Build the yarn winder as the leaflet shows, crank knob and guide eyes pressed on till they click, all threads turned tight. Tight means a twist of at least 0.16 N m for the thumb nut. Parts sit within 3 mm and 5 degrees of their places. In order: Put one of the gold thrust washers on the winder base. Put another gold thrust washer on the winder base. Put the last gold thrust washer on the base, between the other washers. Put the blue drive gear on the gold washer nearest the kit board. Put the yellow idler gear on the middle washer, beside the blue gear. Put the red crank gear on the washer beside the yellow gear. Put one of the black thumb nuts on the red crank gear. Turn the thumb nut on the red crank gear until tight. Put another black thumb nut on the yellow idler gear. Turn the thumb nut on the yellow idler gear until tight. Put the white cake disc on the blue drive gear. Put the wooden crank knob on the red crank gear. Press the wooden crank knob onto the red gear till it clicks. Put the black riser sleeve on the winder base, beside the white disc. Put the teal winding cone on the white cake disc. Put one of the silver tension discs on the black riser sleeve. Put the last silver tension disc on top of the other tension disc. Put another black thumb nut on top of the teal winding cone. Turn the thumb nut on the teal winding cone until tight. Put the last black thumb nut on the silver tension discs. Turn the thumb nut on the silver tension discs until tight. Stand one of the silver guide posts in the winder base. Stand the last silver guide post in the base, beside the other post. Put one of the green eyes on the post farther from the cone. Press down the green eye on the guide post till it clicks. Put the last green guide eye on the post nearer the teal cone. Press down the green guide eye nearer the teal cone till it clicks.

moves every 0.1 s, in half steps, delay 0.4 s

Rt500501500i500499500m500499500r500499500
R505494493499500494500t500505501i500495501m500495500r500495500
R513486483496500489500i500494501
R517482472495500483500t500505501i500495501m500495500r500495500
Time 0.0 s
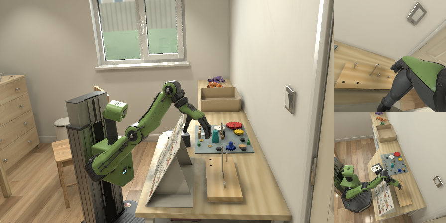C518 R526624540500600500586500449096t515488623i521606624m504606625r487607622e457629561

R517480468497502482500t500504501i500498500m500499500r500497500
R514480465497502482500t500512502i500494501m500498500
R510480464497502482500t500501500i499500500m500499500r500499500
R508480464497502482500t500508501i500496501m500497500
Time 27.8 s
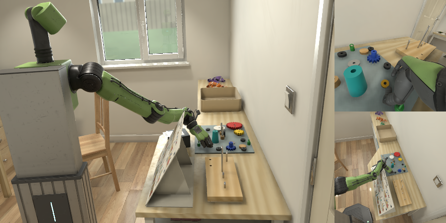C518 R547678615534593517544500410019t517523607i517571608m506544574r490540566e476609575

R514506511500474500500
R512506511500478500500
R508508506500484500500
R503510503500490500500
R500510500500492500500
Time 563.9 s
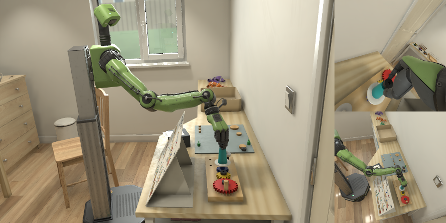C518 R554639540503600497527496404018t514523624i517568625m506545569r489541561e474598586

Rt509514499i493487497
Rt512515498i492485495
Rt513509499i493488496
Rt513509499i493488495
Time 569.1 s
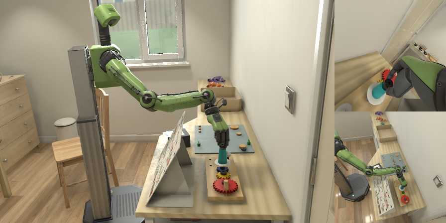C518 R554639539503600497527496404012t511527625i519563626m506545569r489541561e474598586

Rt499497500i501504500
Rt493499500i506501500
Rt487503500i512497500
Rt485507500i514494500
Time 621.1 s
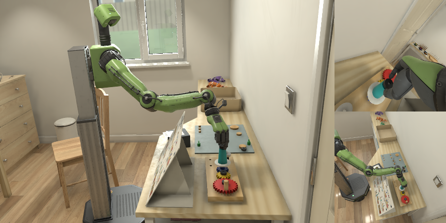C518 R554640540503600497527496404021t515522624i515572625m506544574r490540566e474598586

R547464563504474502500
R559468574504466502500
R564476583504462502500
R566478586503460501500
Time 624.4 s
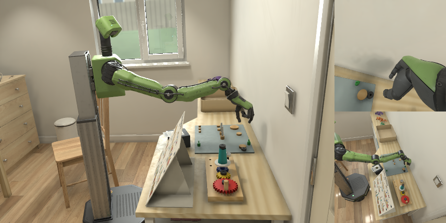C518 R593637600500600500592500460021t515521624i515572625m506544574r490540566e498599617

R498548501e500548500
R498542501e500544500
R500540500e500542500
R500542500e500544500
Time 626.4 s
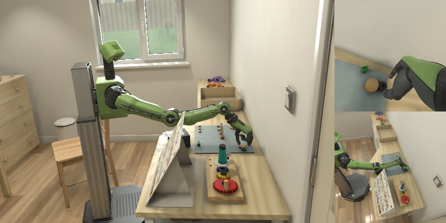C518 R593668600500600500592500460021t515521624i515572625m506544574r490540566e498632617

R494528490499502503500
R496514493
R498504497
hold
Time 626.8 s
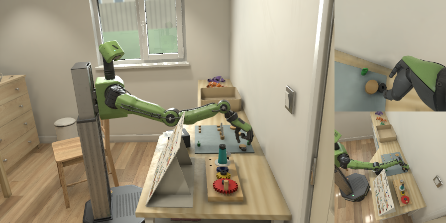C518 R593667600501600500592499460024t514520624i515575625m506544574r490540566e498632617

hold
R501512506
R503524510500498500500
R504528511500496500500
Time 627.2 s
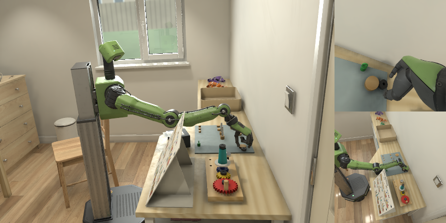C518 R592671599500600500591500459024t514520624i515575625m506544574r490540566e497634616

R504520507
R502512503
hold
hold
Rt501505500i500497500
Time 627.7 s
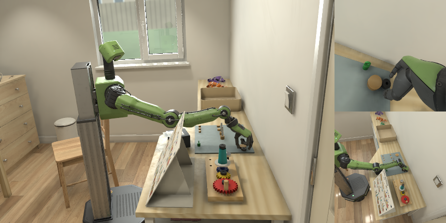C518 R593675600500600500592500461024t514520624i515575625m506544574r490540566e497634617

Ri500496500
Rt501505500i500496500
Rt500504500i500496500
Rt500504500i500496500
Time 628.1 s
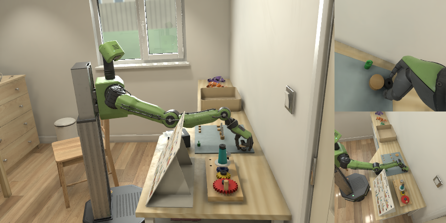C518 R593676600500600500592500461024t514520624i515575625m506544574r490540566e497634618

Ri500496500
Rt500504500i500496500
Rt500504500i500496500
Rt500501500i500498500
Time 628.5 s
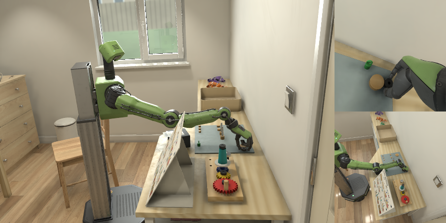C518 R593676600500600500592500461016t515526624i515570625m506544574r490540566e497634618

Rt500506498i500493498m500500498r500500498
Rt501512496i502488496m500500497r500500497
Rt501513496i502487496m500500497r500500497
R498498501t501514496i502487496m500500497r500500497
R498492501i501487497m500500497r500500497
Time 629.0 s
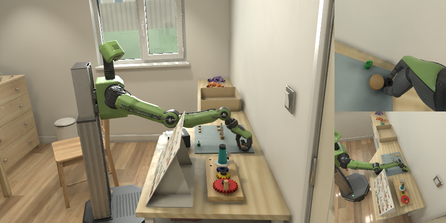C518 R593676600500600500592500461012t515528625i515568626m506544574r490540566e497634617

R500486500m500500497r500500497
R502476499m500500497r500500497
R500472500
R498480501m500500497r500501497
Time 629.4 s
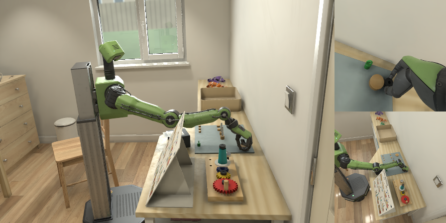C518 R593676600500600500592500461010t515529624i516566625m506544571r490540563e497634617

hold
Rm500500497
R501500502m500501498r500501499
R503494501
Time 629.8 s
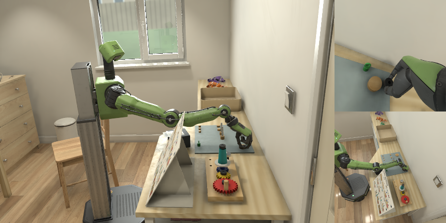C518 R593671600500600500592500461010t515530624i515566625m506544567r490540559e498633617

R510464501501500497500
R516432500501500495500m500501499r499501499
R520404498503500493500
R519394493505500492500
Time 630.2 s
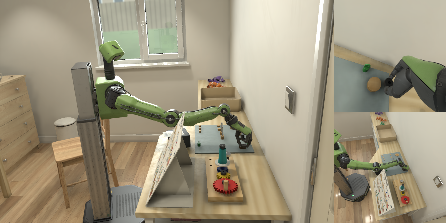C518 R593671600500600500592500461011t515530624i515566625m506544564r490541557e498633617

R517388490504500491500
R512390486503500489500
R509392476503502489500
R504394465502504487500
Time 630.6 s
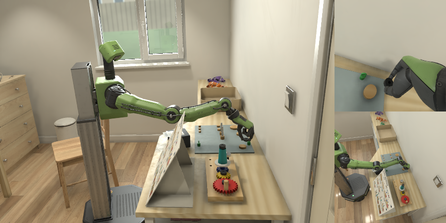C518 R596657600504600502592498461011t515530624i515566625m506545563r489543556e501622617

R497396453501504486500
R492404444498506485500
R490410436498508485500
R485416429497510483500
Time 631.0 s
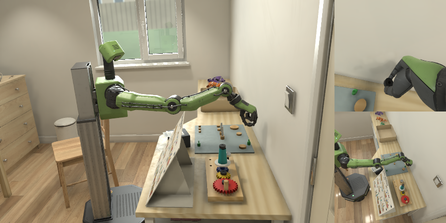C518 R599637597510599504592492461011t515530624i515566625m506546563r489543555e502612616

R481422423496510481500
R478428420494512483500
R474432415493512481500
R472438414490514480500
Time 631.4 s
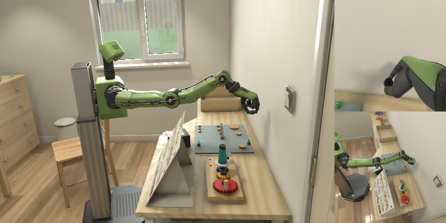C518 R598617586520598503589483457011t515530624i515566625m506546563r489543555e501603611

R468442412490516480500
R464446412489516478500
R460450410488518479500t500513497
R458452411485518479500
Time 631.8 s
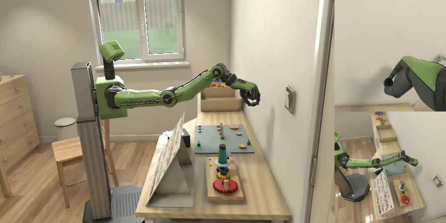C518 R595602570533594498582470451011t515530624i515566625m506546563r489543555e498599603

R455456410484520477500
R452460412483520475500
R448468414481520476500
R448474417480520475500
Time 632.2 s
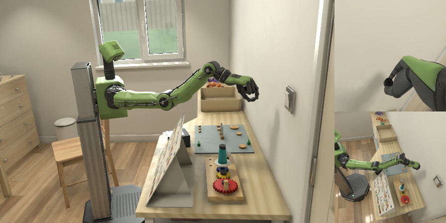C518 R588590551545588486571455445011t515530624i515566625m506546563r489543555e494602595

R447484424477518474500
R448494433476516475500
R455510448475510478500
R461522463474504480500
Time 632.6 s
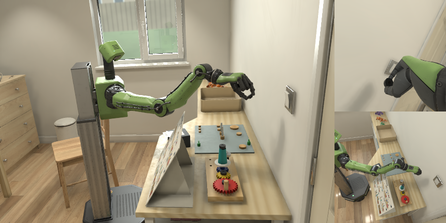C518 R579581532556577469554438443011t515530624i515566625m506546563r489543555e488607586

R470530478475496485500
R475534489478490490500
R481538500481486495500
R486540504484482500500
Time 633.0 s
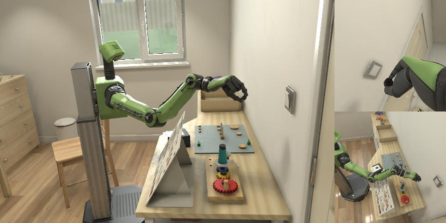C518 R568580517565557450534419452011t515530624i515566625m506546563r489543555e473620571

R490542511486478504500
R495544515489476509500
R498544520492474514500
R503544521495472519500
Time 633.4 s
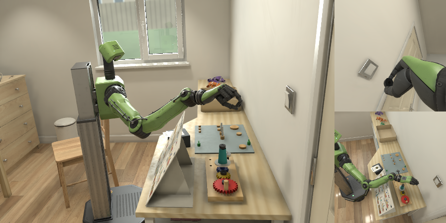C518 R563585514571546446531411466011t515530624i515566625m506546563r489543555e459622562

R510544524497472525500
R517544527499474529500
R519550531502476531500
R520554533505476532500
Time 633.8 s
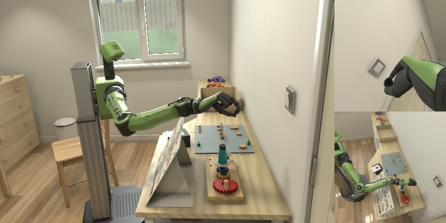C518 R563595518577546456542411481011t515530624i515566625m506546563r489543555e443609554

R520554533505478532500
R518556534506480534500
R520554537505482535500
R517552539505484535500
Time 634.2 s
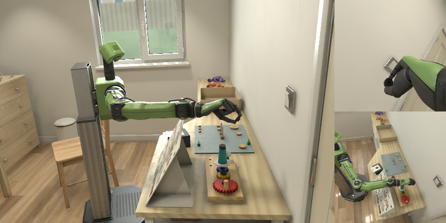C518 R565603523574559468559420490011t515530624i515566625m506546563r489543555e443595554

R514558543507484535500
R511558542507486535500
R509560546506486536500
R507560550506488536500
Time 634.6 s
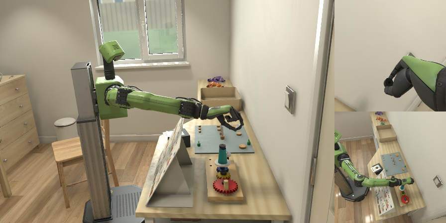C518 R568615530562576480577436497011t515530624i515566625m506546563r489543555e451583560

R503560552508490537500
R500564554508490537500
R496566551507492535500
R493564551505492532500
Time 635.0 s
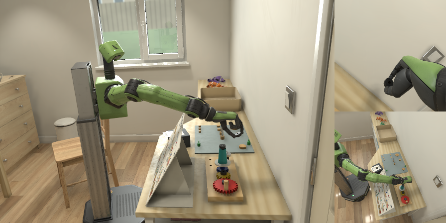C518 R570629541540591491592460504011t515530624i515566625m506546563r489543555e464577569

R489556544506494525500
R487548536504496519500
R488538526506498513500
R490530518503500510500
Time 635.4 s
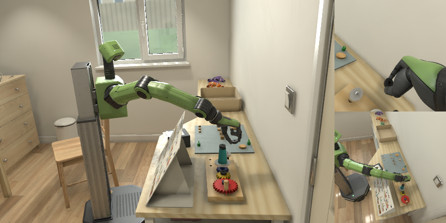C518 R569643552516599498598484508011t515530624i515566625m506546563r489543555e475578576

R495516510
R498506504501500502500
hold
hold
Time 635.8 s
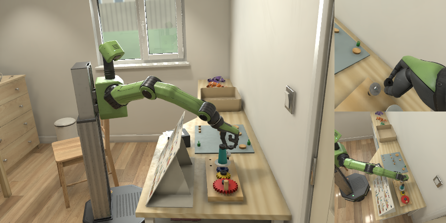C518 R566652559504600501599496511011t515530624i515566625m506546563r489543555e477580579

R498500501
R498500504500496500500
R494500506
R493500509501494502500
R492500510503494501500
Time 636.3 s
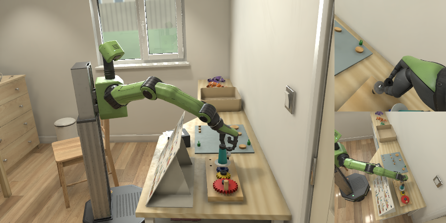C518 R565654560502600502599498511011t515530624i515566625m506546563r489543555e478580579

R493500509502494499500
R492502507502496499500
R494504506
R498506504
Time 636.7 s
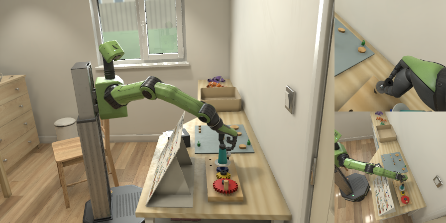C518 R564654561501600502599499514011t515530624i515566625m506546563r489543555e477580578

R499508503
R499508503501502502500
R500508500
R500508500500502500500t502513496
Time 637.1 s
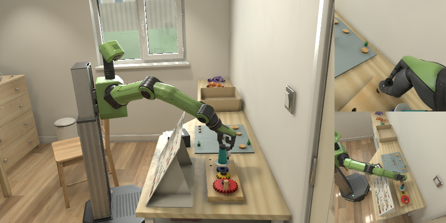C518 R563655562501600503599498516011t515530624i515566625m506546563r489543555e476579577

R500508500500502500500
R500506500500504500500
hold
hold
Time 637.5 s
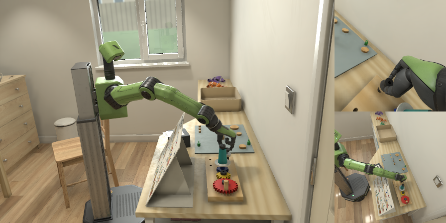C518 R563657563501600503599499515011t515530624i515566625m506546563r489543555e476580578

hold
Rt500508498i501493498m500500501r500500501
Rt500496500i500504500m500500502r500499502
Rt498495500i501505500m500500503r500499503
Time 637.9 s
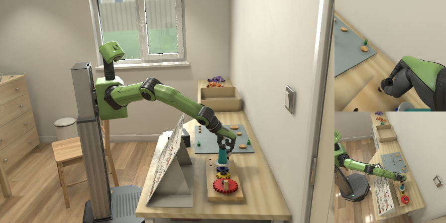C518 R563658563501600504599499513011t515530624i515566625m506546563r489543555e476581578

Rt493497500i507503500
Rt487502500i512498500m500500502r500500502
R499500503t485507500i514494500m500500502
Rt490508500i510492500r500500501
Rt499510500i502491499m500500502r500500501
Rt508513499i495487497
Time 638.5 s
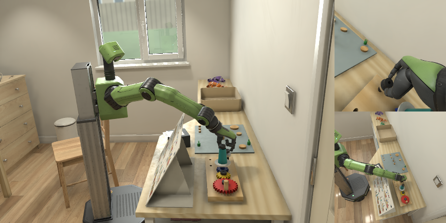C518 R563658562501600504599499513017t508526624i522570625m506545566r489542559e476581578

Rt512515498i492485496r500500501
Rt513510499i494490497
hold
Rt513509498i494490496
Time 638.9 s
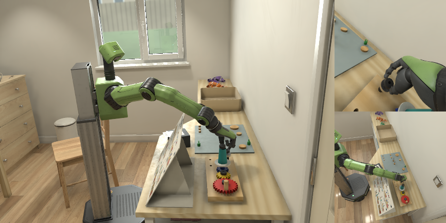C518 R563658563501600504599499513002t500535624i530560625m506545568r489542560e476581578

Rt513511496r500499501
Rt514512496i493489495m500500501
Rt514513495i494488495
Rt513514495i494487495
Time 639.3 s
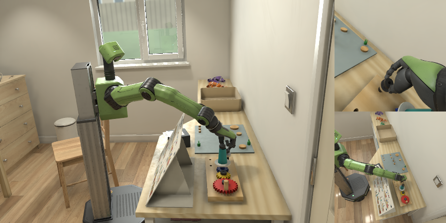C518 R563658563501600504599498513004t503534625i528561626m506545568r489542561e476581578

Rt512516495i496486495
Ri497485495
Rt503500500i497502500
Rt502497499i499504500
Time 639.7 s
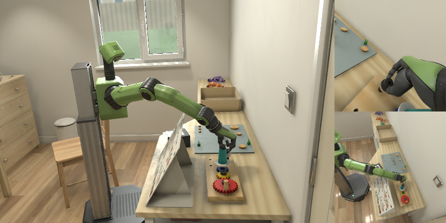C518 R563658563501600504599498513010t510530624i520565626m506545569r489541561e476581578

Rt500496499i500505500
Rt496498500i505503500
Rt489501500i510499500
Rt485505500i514495500
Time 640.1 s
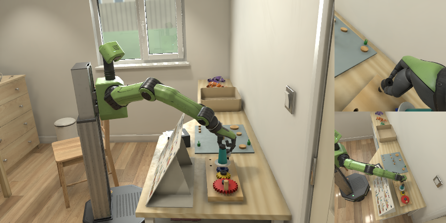C518 R563658563501600504599498513014t515527625i515568625m506545569r489541561e476581577

Rt487508500i512493500
Rt495509499i505492499
Rt505512499i497488498
Rt511515498i493485496
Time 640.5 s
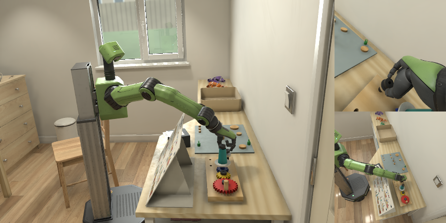C518 R563658563501600504599499513016t508526624i523570626m506545569r489541561e476581578

Rt514510499i494489497
hold
Rt513510498i494489496
Rt513511497i493489495
